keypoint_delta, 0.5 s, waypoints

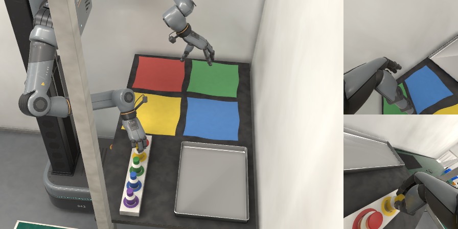R -101 1387 1095, 1 100 -1, 42 -2 -91, 15, tips 17 30 123, 25 59 124, 6 62 124, -14 42 56. L 131 1148 1365, 0 100 0, -100 0 9, 96, tips 17 13 122, 29 -106 123, 6 -107 125, -18 -107 121. Base. Camera 1492, 2 74 68, 100 -2 0

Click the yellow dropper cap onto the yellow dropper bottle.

R500496500505499488493500513t503526490i499488496m500488495r500500500 L500500500 B500500500
